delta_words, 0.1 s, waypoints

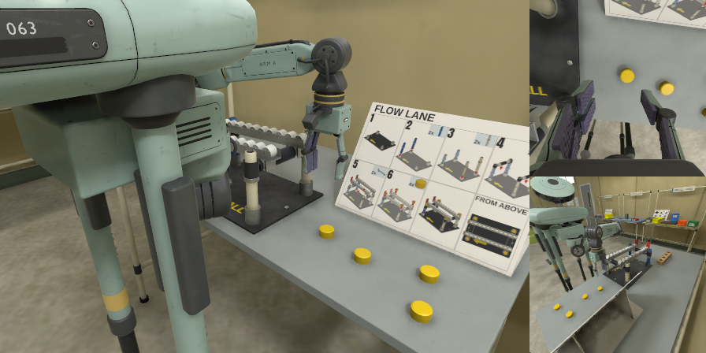R 130 321 736, -1 100 0, 78 1 -63, 62. Base. Camera 485, -1 42 91, 100 2 0

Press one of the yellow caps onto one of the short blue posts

R right 10 down 80 near 25 cw 6 tipright 1 B500501500
